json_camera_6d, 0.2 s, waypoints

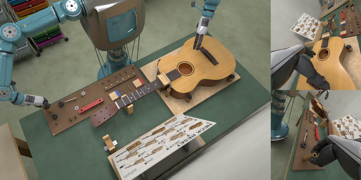R -507 90 1069, 0 45 89, 100 -2 1, 13, tips 15 31 124, 24 58 126, 6 61 125. L 349 -287 1107, 0 44 90, 23 -87 43, 96, tips 15 12 123, 21 -106 124, 4 -106 125. Base. Camera 1089, 0 -45 -89
{"right": {"position": [-0.507, 0.090, 1.069], "rotation": [-0.026, -0.893, 0.449, 1.000, -0.022, 0.015], "gripper": 0.013, "thumb": [0.015, 0.031, 0.124], "index": [0.024, 0.058, 0.126], "middle": [0.006, 0.061, 0.125]}, "left": {"position": [0.349, -0.287, 1.107], "rotation": [-0.972, -0.210, 0.104, 0.234, -0.871, 0.433], "gripper": 0.096, "thumb": [0.015, 0.012, 0.123], "index": [0.021, -0.106, 0.124], "middle": [0.004, -0.106, 0.125]}, "base": [0.000, 0.000, 0.000]}

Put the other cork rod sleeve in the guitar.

{"right": {"position": [-0.507, 0.084, 1.057], "rotation": [-0.026, -0.893, 0.449, 1.000, -0.022, 0.014], "gripper": 0.000, "thumb": [0.016, 0.044, 0.120], "index": [0.023, 0.053, 0.124], "middle": [0.006, 0.056, 0.123]}, "left": {"position": [0.349, -0.287, 1.107], "rotation": [-0.972, -0.210, 0.104, 0.234, -0.871, 0.433], "gripper": 0.096, "thumb": [0.015, 0.012, 0.123], "index": [0.021, -0.106, 0.124], "middle": [0.004, -0.106, 0.125]}, "base": [0.000, 0.000, 0.000]}
